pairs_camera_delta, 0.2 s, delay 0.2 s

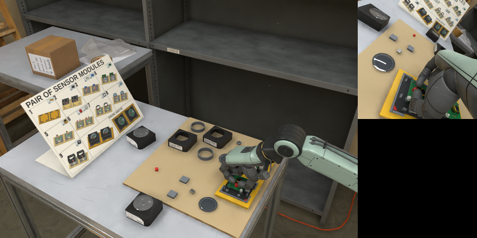R 182 204 1059, 1 80 59, -76 -38 53, 1, tips 22 41 129, 24 69 131, 8 54 76, -14 51 67. Base. Camera 829, -3 -82 -58

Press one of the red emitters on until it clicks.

position x=-1 y=-4 z=-3 rotation rx=-0.6 ry=+0.2 rz=-0.3 grip=+4 thumb thumb_x=+0 thumb_y=-2 thumb_z=+0 index index_x=-1 index_y=+5 index_z=+0 middle middle_x=+0 middle_y=-1 middle_z=+10 ring ring_x=+0 ring_y=-3 ring_z=+10
